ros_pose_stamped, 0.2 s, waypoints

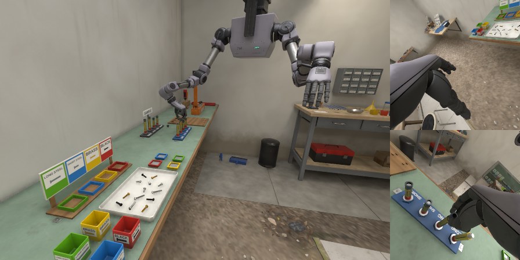R 395 -359 123, -2 -1 -100, -52 85 0, 12, tips 14 33 124, 22 60 125, 5 60 124, -12 43 56, -28 40 51. L 592 425 353, 0 0 -100, -100 0 0, 96, tips 15 12 123, 26 -105 124, 5 -106 125, -16 -106 122, -40 -102 103. Base. Camera 1463 430 464, -81 -50 -31, -53 85 2
right_pose: {position: {x: 0.3945, y: -0.3587, z: 0.1234}, orientation: {x: 0.270, y: -0.963, z: 0.003, w: 0.013}}
right_gripper: {position: 0.0117}
right_thumb: {thumb_x: 0.0144, thumb_y: 0.0333, thumb_z: 0.1244}
right_index: {index_x: 0.0216, index_y: 0.0600, index_z: 0.1253}
right_middle: {middle_x: 0.0050, middle_y: 0.0600, middle_z: 0.1243}
right_ring: {ring_x: -0.0118, ring_y: 0.0426, ring_z: 0.0557}
right_little: {little_x: -0.0277, little_y: 0.0400, little_z: 0.0509}
left_pose: {position: {x: 0.5924, y: 0.4247, z: 0.3532}, orientation: {x: 0.707, y: -0.707, z: 0.000, w: 0.000}}
left_gripper: {position: 0.0960}
left_thumb: {thumb_x: 0.0150, thumb_y: 0.0120, thumb_z: 0.1231}
left_index: {index_x: 0.0259, index_y: -0.1054, index_z: 0.1244}
left_middle: {middle_x: 0.0050, middle_y: -0.1062, middle_z: 0.1253}
left_ring: {ring_x: -0.0161, ring_y: -0.1063, ring_z: 0.1217}
left_little: {little_x: -0.0397, little_y: -0.1020, little_z: 0.1032}
base: {forward: 0.0000, left: 0.0000, turn_left: 0.000}

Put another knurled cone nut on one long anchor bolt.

right_pose: {position: {x: 0.3946, y: -0.3587, z: 0.1233}, orientation: {x: 0.228, y: -0.974, z: 0.004, w: 0.007}}
right_gripper: {position: 0.0000}
right_thumb: {thumb_x: 0.0154, thumb_y: 0.0393, thumb_z: 0.1223}
right_index: {index_x: 0.0216, index_y: 0.0552, index_z: 0.1236}
right_middle: {middle_x: 0.0050, middle_y: 0.0568, middle_z: 0.1231}
right_ring: {ring_x: -0.0117, ring_y: 0.0428, ring_z: 0.0560}
right_little: {little_x: -0.0274, little_y: 0.0397, little_z: 0.0513}
left_pose: {position: {x: 0.5923, y: 0.4249, z: 0.3533}, orientation: {x: 0.707, y: -0.707, z: 0.000, w: 0.000}}
left_thumb: {thumb_x: 0.0150, thumb_y: 0.0119, thumb_z: 0.1231}
